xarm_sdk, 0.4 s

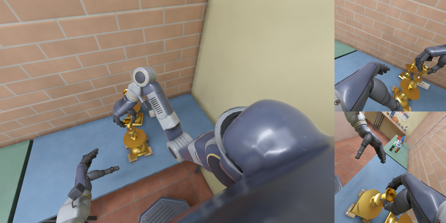R 469 -114 275, 0 -1 -100, 31 95 -1, 27, tips 15 24 125, 24 66 126, 6 67 125, -10 43 56, -22 42 51. L 386 34 241, 31 -78 -55, -94 -33 -6, 96, tips 15 12 123, 21 -106 124, 4 -106 125, -13 -107 122, -28 -104 102. Base. Camera 93 -46 762, 50 -39 -77, -61 -79 0
right.set_servo_cartesian([469.4, -113.7, 274.6, -179.4, -0.1, 162.2])
right.set_gripper_position(242)
right.move_thumb(15.0, 24.1, 124.5)
right.move_index(24.2, 66.0, 126.1)
right.move_middle(6.1, 66.9, 125.3)
right.move_ring(-10.2, 43.3, 55.8)
right.move_little(-21.9, 41.8, 51.1)
left.set_servo_cartesian([386.3, 34.4, 241.2, -173.9, -56.4, -75.7])
left.set_gripper_position(850)
left.move_thumb(15.0, 12.0, 123.1)
left.move_index(21.1, -105.6, 124.2)
left.move_middle(4.0, -106.2, 125.3)
left.move_ring(-12.6, -106.9, 121.5)
left.move_little(-28.2, -104.4, 102.2)
base.move(0.0, 0.0, 0.0)

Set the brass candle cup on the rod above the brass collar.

right.set_servo_cartesian([469.4, -114.5, 274.9, -179.9, -0.1, 199.7])
right.set_gripper_position(110)
right.move_thumb(16.1, 38.9, 121.3)
right.move_index(22.8, 58.0, 123.8)
right.move_middle(6.0, 61.3, 123.3)
right.move_ring(-10.4, 42.7, 56.0)
right.move_little(-21.5, 41.8, 51.1)
left.set_servo_cartesian([386.9, 33.7, 241.1, -173.8, -56.3, -75.8])
base.move(0.1, 0.0, 0.0)
